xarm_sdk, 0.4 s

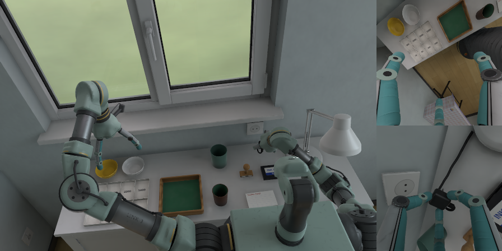R 643 -99 89, 59 11 -80, -79 24 -56, 36, tips 0 -24 146, 23 13 146, -24 14 146. L 376 495 450, 0 0 -100, 0 -100 0, 142, tips 0 82 147, 71 -41 147, -71 -41 147. Camera -300 188 1158, 73 5 -68, -4 -99 -11
right.set_servo_cartesian([643.4, -98.9, 89.0, -145.0, 13.4, -97.4])
right.set_gripper_position(217)
right.move_thumb(0.0, -24.4, 145.6)
right.move_index(23.4, 13.1, 146.1)
right.move_middle(-23.6, 13.6, 145.6)
left.set_servo_cartesian([375.6, 495.3, 449.9, 180.0, 0.1, 0.1])
left.set_gripper_position(850)
left.move_thumb(0.0, 82.0, 146.6)
left.move_index(71.1, -41.1, 146.5)
left.move_middle(-71.1, -41.0, 146.5)

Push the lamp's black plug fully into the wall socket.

right.set_servo_cartesian([652.5, -89.7, 102.2, -115.2, 10.2, -87.5])
right.set_gripper_position(129)
right.move_thumb(0.0, -4.9, 136.7)
right.move_index(-3.0, -1.6, 131.7)
right.move_middle(2.2, 0.2, 132.4)
left.set_servo_cartesian([375.4, 495.6, 449.9, 180.0, 0.0, 0.1])
